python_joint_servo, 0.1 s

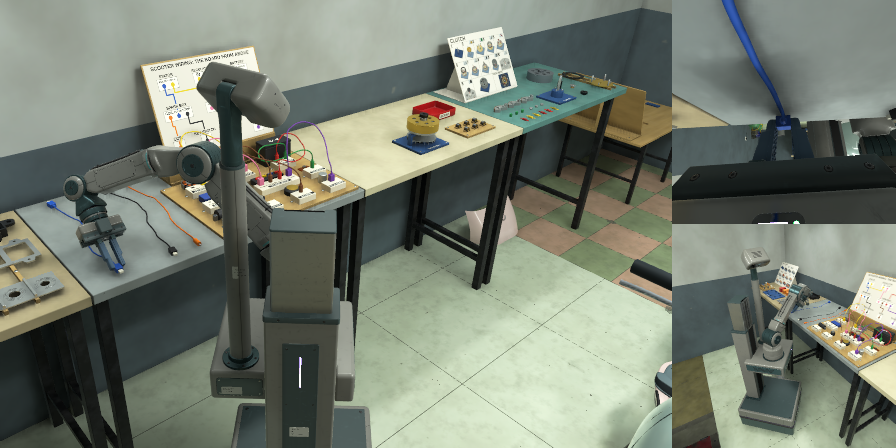R joints -62 46 20 71 15 103 37, 110 492 875, -56 -49 -67, 67 -74 -2, 17. Torso joints 346. Base. Camera -1247 -33 1808, 86 -2 -50, 0 -100 4
arm.servo_j([-1.088, 0.800, 0.351, 1.244, 0.268, 1.798, 0.649])
arm.gripper.move(0.017)
torso.move(0.346)
base.move(0.000, 0.000, 0.000)

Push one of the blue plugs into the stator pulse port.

arm.servo_j([-1.045, 0.653, 0.361, 1.321, 0.243, 1.651, 0.561])
arm.gripper.move(0.000)
